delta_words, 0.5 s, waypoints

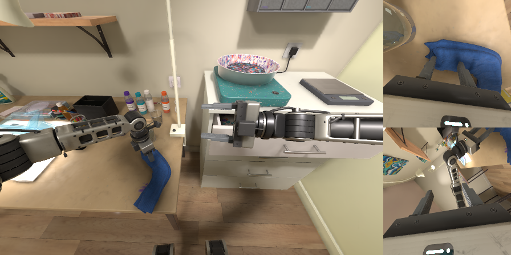R 38 226 256, -97 10 20, 1 90 -43, 70. L -199 506 340, 1 100 0, 62 -1 -79, 52. Base. Camera 1275, 0 70 72, 100 0 0

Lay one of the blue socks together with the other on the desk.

R right 0 L down 9 away 1 tipaway 0
